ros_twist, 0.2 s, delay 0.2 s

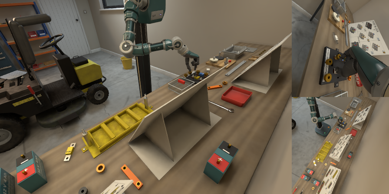R 502 -45 70, 28 -7 -96, 42 91 6, 12, tips 15 28 124, 15 66 126, 6 44 74, -9 40 66, -21 39 60. Base. Camera 958 -869 488, -63 51 -58, 67 74 -8

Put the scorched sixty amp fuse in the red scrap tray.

twist: {linear: {x: 0.062, y: -0.029, z: -0.002}, angular: {x: -0.13, y: -0.41, z: 0.47}}
gripper: {position: 0.013}
thumb: {thumb_x: 0.000, thumb_y: 0.000, thumb_z: 0.000}
index: {index_x: 0.000, index_y: 0.000, index_z: 0.000}
middle: {middle_x: 0.000, middle_y: 0.000, middle_z: 0.000}
ring: {ring_x: 0.000, ring_y: 0.000, ring_z: 0.000}
little: {little_x: 0.000, little_y: 0.000, little_z: 0.000}
cmd_vel: {linear: {x: 0.000, y: 0.000}, angular: {z: 0.00}}
